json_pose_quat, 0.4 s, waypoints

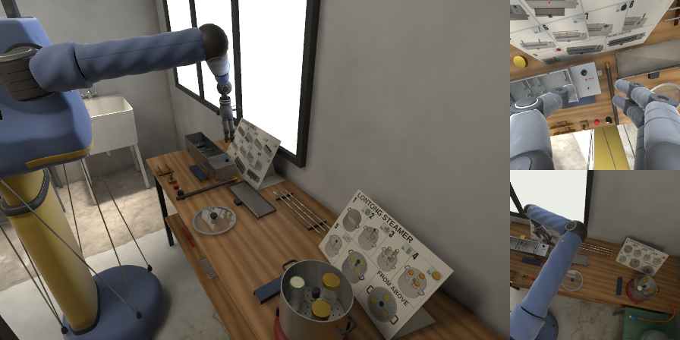R 799 40 266, -1 0 -100, -18 -98 1, 67, tips 0 -45 176, 15 44 178, -15 44 178. Base. Camera 296 -1335 916, 38 77 -51, 90 -44 -1
{"arm": {"position": [0.799, 0.040, 0.266], "rotation": [0.002, 0.996, -0.090, -0.003], "gripper": 0.067, "thumb": [0.000, -0.045, 0.176], "index": [0.015, 0.044, 0.178], "middle": [-0.015, 0.044, 0.178]}, "base": [0.000, 0.000, 0.000]}

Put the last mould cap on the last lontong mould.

{"arm": {"position": [0.807, 0.090, 0.266], "rotation": [0.001, 0.999, -0.039, -0.002], "thumb": [0.000, -0.046, 0.176]}, "base": [0.000, 0.001, 0.002]}
